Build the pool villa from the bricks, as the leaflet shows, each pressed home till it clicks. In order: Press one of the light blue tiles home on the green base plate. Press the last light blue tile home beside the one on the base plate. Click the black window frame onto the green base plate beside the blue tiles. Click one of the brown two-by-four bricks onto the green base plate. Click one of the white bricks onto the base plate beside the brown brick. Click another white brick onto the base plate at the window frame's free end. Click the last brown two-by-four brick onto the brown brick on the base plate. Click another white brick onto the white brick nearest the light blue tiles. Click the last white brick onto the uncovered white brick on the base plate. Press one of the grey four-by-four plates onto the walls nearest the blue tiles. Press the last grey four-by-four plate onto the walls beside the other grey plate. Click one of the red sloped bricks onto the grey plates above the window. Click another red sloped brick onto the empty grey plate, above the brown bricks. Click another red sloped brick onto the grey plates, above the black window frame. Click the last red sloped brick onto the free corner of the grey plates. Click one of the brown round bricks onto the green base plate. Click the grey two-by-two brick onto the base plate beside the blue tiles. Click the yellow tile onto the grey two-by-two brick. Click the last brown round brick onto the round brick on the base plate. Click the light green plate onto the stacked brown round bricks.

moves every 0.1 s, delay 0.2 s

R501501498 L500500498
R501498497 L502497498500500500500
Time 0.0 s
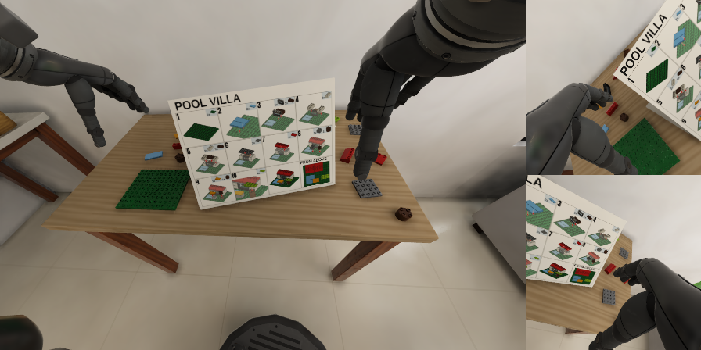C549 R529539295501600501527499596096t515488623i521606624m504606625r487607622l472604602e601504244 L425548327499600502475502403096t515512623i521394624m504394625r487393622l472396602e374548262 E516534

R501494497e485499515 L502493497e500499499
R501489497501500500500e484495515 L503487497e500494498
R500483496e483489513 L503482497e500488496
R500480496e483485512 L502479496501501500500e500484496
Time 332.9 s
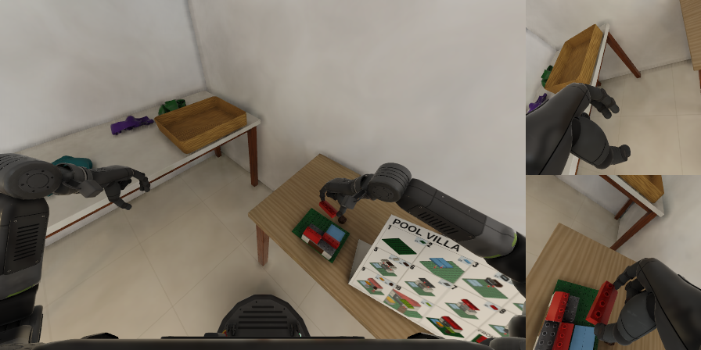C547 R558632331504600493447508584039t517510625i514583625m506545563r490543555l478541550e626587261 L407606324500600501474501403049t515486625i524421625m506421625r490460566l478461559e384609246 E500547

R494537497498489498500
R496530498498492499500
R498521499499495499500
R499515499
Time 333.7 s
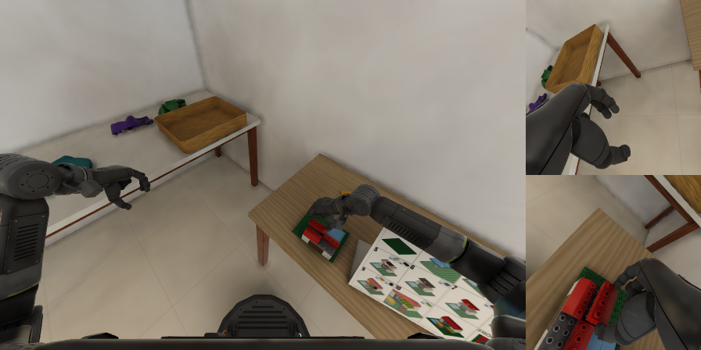C547 R554657329510599489429515569039t516510624i514583625m506545563r490543555l478541550e620596262 L407606324500600501474501403049t515486625i524421625m506421625r490460566l478461559e384609245 E500547

R500500501498498503500
R500502502497496506500
R501506502497497506500
R501510501498499504500
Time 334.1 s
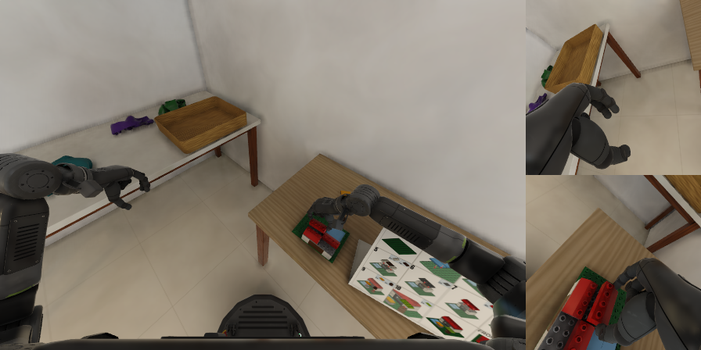C547 R554657330509599488428515568039t515510624i514583625m506545563r490543555l478541550e620596263 L407606324500600501474501403049t515486625i524421625m506421625r490460566l478461559e384609246 E500547

R500513500
R500513500
R500509499
R500505498
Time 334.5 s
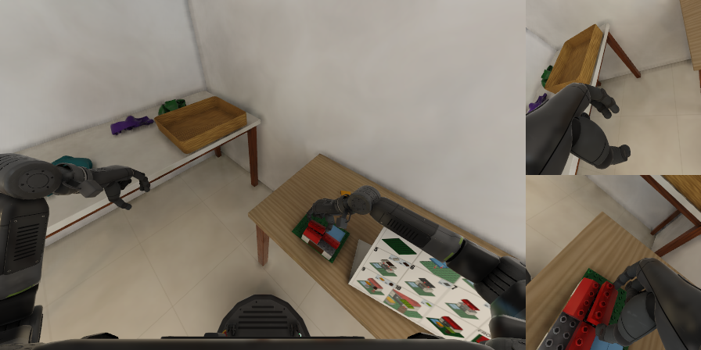C547 R554661330503599485426512566039t514510624i514583625m506545563r490543555l478541550e619598263 L407606324500600501474501403049t515486625i524421625m506421625r490460566l478461559e384609245 E500547

R500503498
R501503499
R501502499
hold
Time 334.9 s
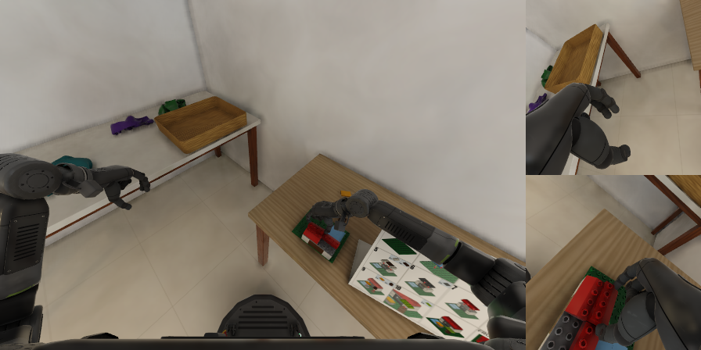C547 R554664330503599485426512566039t514510624i514583625m506545563r490543555l478541550e618599262 L407606324500600501474501403049t515486625i524421625m506421625r490460566l478461559e384609245 E500547

hold
Rt500510499i501490499
Rt501500500i500499500
Rt500499500i500501500
Rt500498500i500501500
Rt500498500i500502500
R500500500t500497500i500503500
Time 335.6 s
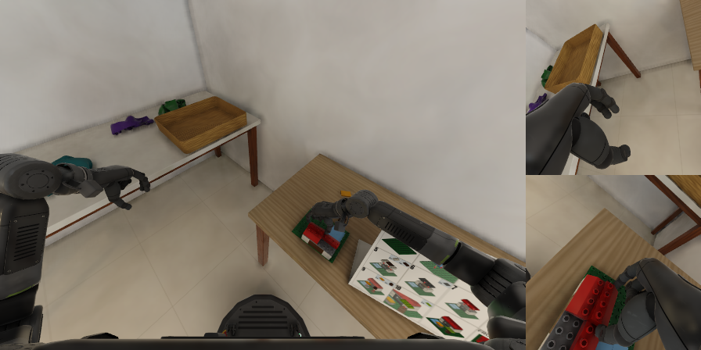C547 R554665330503599485426512566041t514508624i514584625m506545563r490543555l478541550e618599262 L407606324500600501474501403049t515486625i524421625m506421625r490460566l478461559e384609245 E500547

Rt501496500i500505500m500499504r500499504l501498502
Rt502496500i501503500m500499507l501498505
Rt502497500m500498507r500498507l500499504
Rm500500506r500499503l500499506
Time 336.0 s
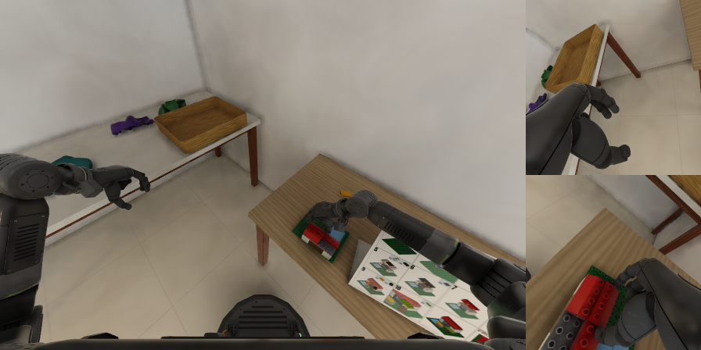C547 R554665329503599485426512566046t514506624i514588625m506544564r490543556l478541551e618599262 L407606324500600501474501403049t515486625i524421625m506421625r490460566l478461559e384609245 E500547

Rm500500504r500500502
Rm500501503r500500502l501500504
R500499499l501500502
R500498499t501500500m500500501r500500502
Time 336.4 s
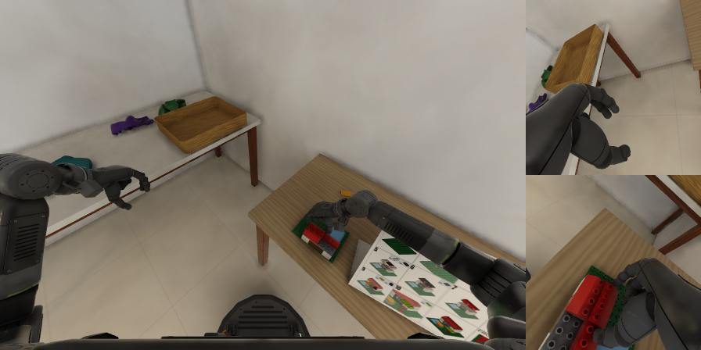C547 R554665330503599485426512566048t515503624i515589625m506543572r490541562l478539558e618599262 L407606324500600501474501403049t515486625i524421625m506421625r490460566l478461559e384609245 E500547

R501497500r500500502
R501496500t501501500
R500491499501500500500t500501500
R499485498504500501500r500499501
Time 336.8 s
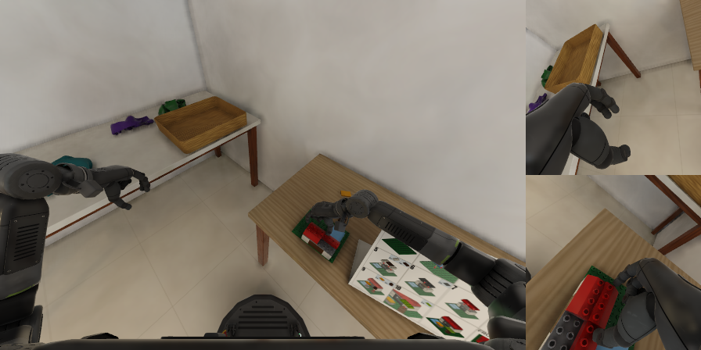C547 R554664329503599485426512566049t516503624i515589625m506544574r490541565l479539560e618599262 L407606324500600501474501403049t515486625i524421625m506421625r490460566l478461559e384609245 E500547

R499485496508500502500
R499492493511501503500
R499498493510501503500
hold
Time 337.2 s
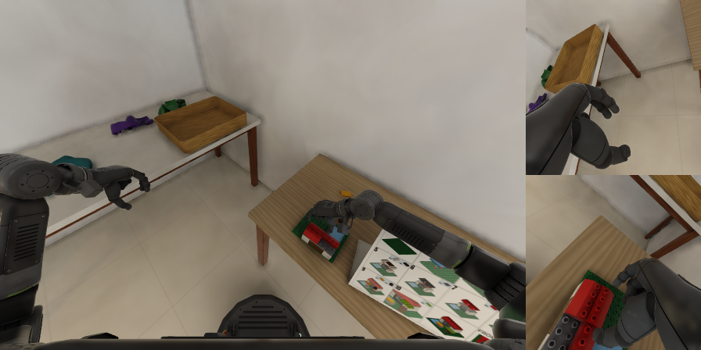C547 R554659328502600493426506567048t516503624i515589625m506543574r490540566l479539560e621597260 L407606324500600500474501403049t515486625i524421625m506421625r490460566l478461559e384609245 E500547

R500499500
hold
hold
hold
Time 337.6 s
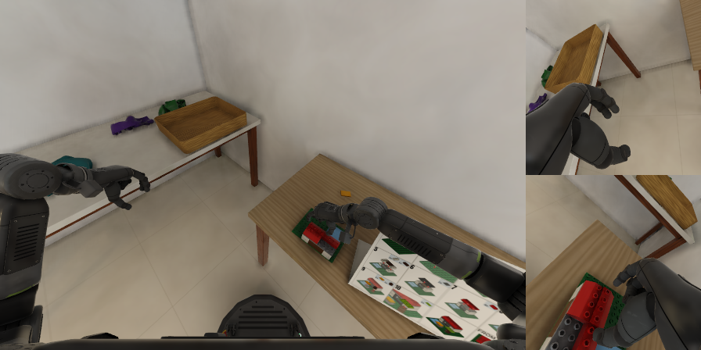C547 R553659328499600500426500567048t516503624i515589625m506543574r490540566l479539560e623596256 L407606324500600501474501403049t515486625i524421625m506421625r490460566l478461559e384609246 E500547

R500500500t499504500i500497500
R500501500501500499500t499509500i500491500
Rt500513500i500488500
Rt500512500i500488500
R500500500t500510500i500488500
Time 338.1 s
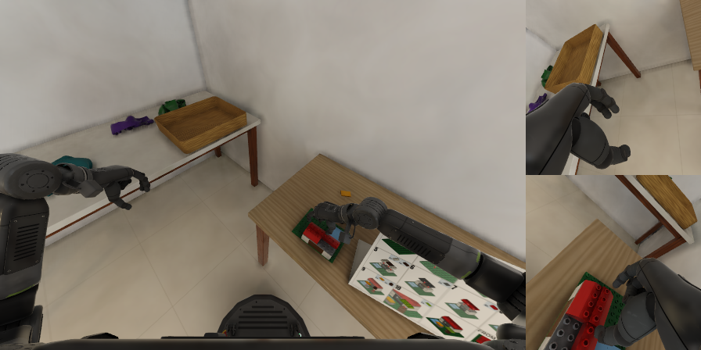C547 R553660328500600501426500567039t515509624i515583625m506543574r490540566l479539560e623596256 L407606324500600501474501403049t515486625i524421625m506421625r490460566l478461559e384609246 E500547

Rt500509500i500488500
R500501500t500508500i500488500
Rt500509500i500494500
Rt500501500
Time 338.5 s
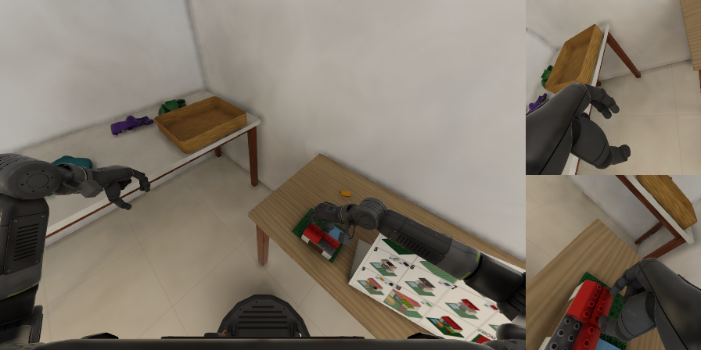C547 R553660328500600501426500567019t515522624i515569626m506543574r490540566l479539560e623596256 L407606324500600501474501403049t515486625i524421625m506421625r490460566l478461559e384609246 E500547

R500500500t501510498i502488497m500500499r500500499l500501499
Rt500501500i500498500m500500501r499500500l500501500
Rt500503500r500500501
R500500500t500502500i500499500m500500501r500500501
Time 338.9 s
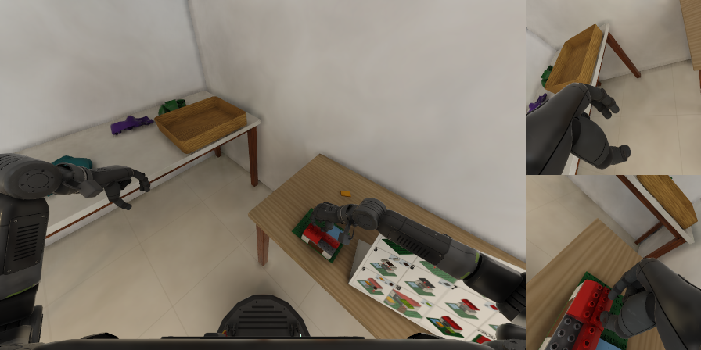C547 R553660328500600501426500567006t515530624i516559624m506543574r490540565l479539559e623596256 L407606324500600501474501403049t515486625i524421625m506421625r490460566l478461559e384609246 E500547

Rt501514496i502486495m500500497r500501498l500500498
R501501500t500501500i500500499m500500499r500500499l500499500
Ri499507501r500500501
Ri498510503r500500501
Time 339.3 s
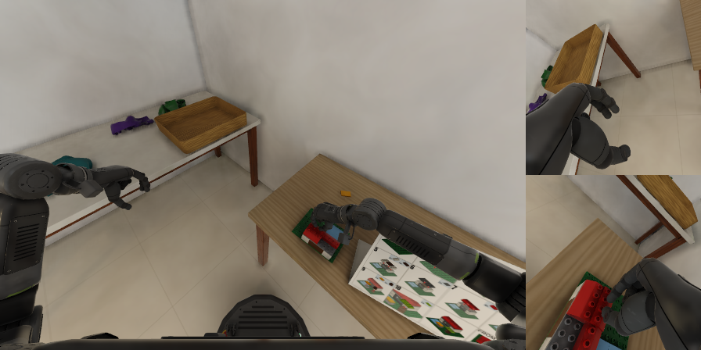C547 R553661328500600501426500567000t516537622i517552623m506543573r490540565l479540559e623596255 L407606324500600501474501403049t515486625i524421625m506421625r490460566l478461559e384609246 E500547

R500500500m500500501
R500502500
R500505500
R500507500
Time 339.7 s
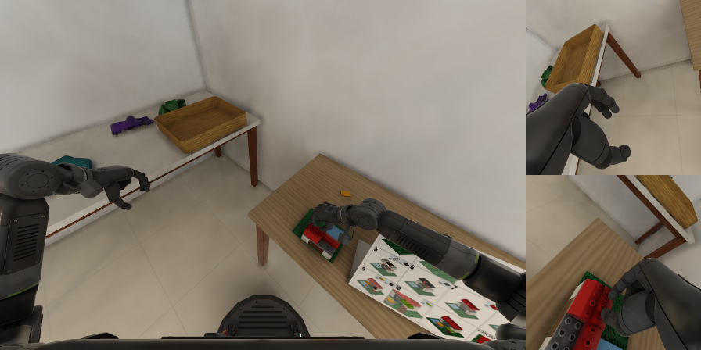C547 R553661328500600501426500567006t515532624i515562625m506543574r490540566l478539559e623596255 L407606324500600501474501403049t515486625i524421625m506421625r490460566l478461559e384609246 E500547

R500508499t500499501
R501511498499500499500
R502515498498500499500i500502501
R502518498
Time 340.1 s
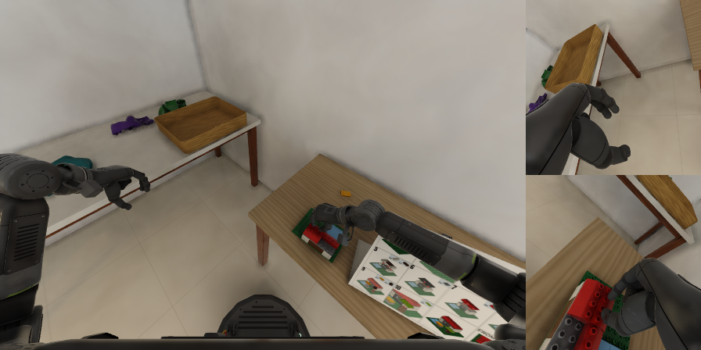C547 R553662328500600502426499567006t515531624i515561625m506543574r490540566l478539559e622597256 L407606324500600501474501403049t515486625i524421625m506421625r490460566l478461559e384610246 E500547

R503519497498500499500
R503520497498500498500i500503501
R503521496i499504501
R503521496497500498500
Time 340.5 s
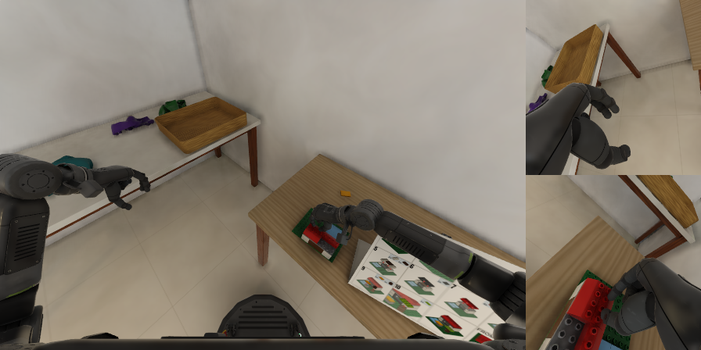C547 R554663329501600501426500567006t515531624i516560625m506543574r490540566l478539559e622598257 L407606324500600501474501403049t515486625i524421625m506421625r490460566l478461559e384610247 E500547

R503520496496500498500i499505501
R503514496498500500500i499506501
R503506496500500501500
R502496497500500501500t500501500i499507501
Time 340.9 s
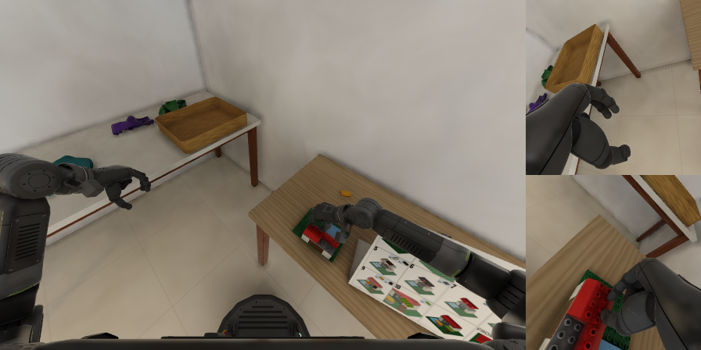C547 R554663330502600500426502567006t515530625i516559625m506543574r490540566l478539559e621598258 L407606324500600501474501403049t515486625i524421625m506421625r490460566l478461559e384610247 E500547

R501486498500500501500
R500476499
R499474500i500498500
R499483500i500496500
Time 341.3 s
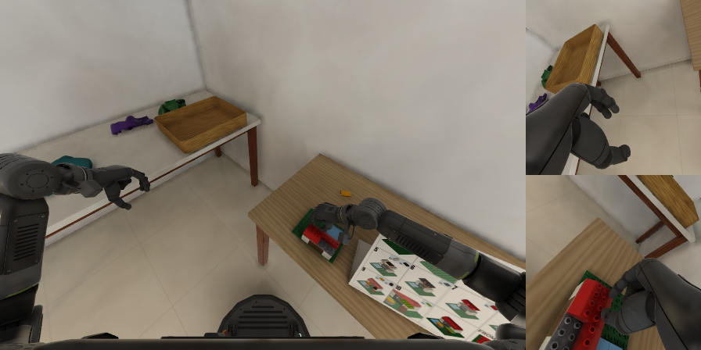C547 R553659327500600500426500567008t515532624i515566626m506544574r490540566l478539559e622596255 L407606324500600501474501403049t515486625i524421625m506421625r490460566l478461559e384609245 E500547

hold
hold
hold
R500491500t500497500i500502500
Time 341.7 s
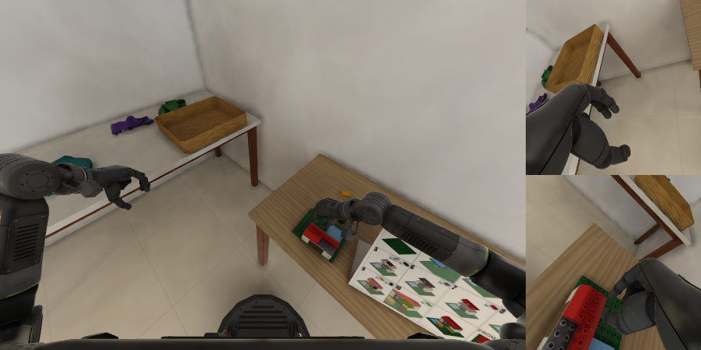C547 R553654327501600500426500567006t515532624i515563626m506543574r490540566l478539559e624594256 L407606324500600501474501403049t515486625i524421625m506421625r490460566l478461559e384609246 E500547

R500480500t500492500i500507500
R501469500t500487500i500513500
R501463500t500483500i500517500e508482503
R500460500t500482500i500518500
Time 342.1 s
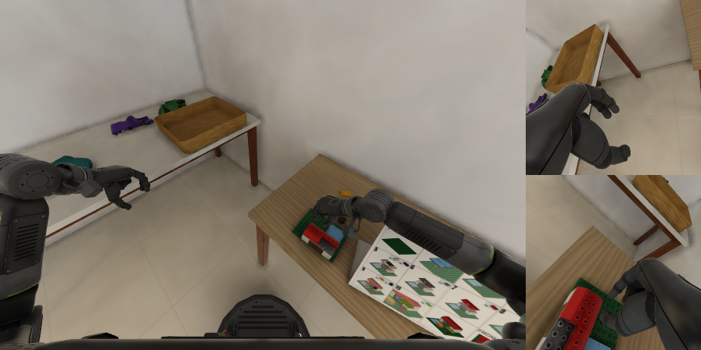C547 R553649327500600500426500567013t515527625i515566626m506544574r490540566l478539559e625592256 L407606324500600501474501403049t515486625i524421625m506421625r490460566l478461559e384609246 E500547

R500459500t500482500i500518500
R500459499t500485500i500514500
R501458500i500508499
R501459500
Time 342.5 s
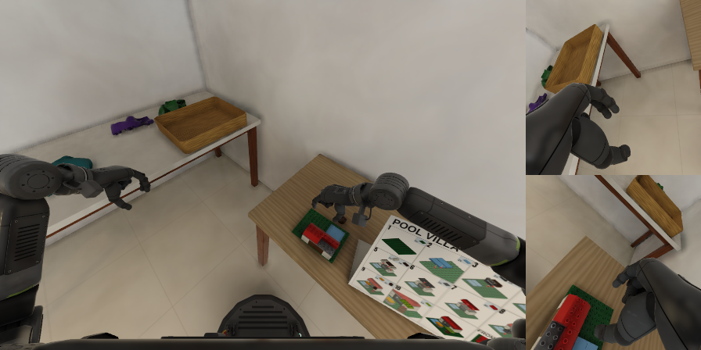C547 R553632327501600500426500567046t515506625i515589626m506544574r490540566l478539559e627586258 L407606324500600501474501403049t515486625i524421625m506421625r490460566l478461559e384610245 E500547

R500460500
R500464500
R500470500
R500477500
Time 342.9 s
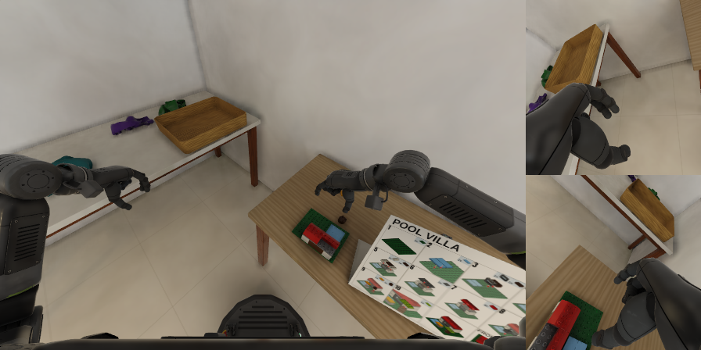C547 R553615327500600500426500567055t515499625i515594625m506544574r490540566l478539559e629580260 L407606324500600501474501403049t515486625i524421625m506421625r490460566l478461559e384610245 E500547

R500484500
R500492500
R500496500
hold
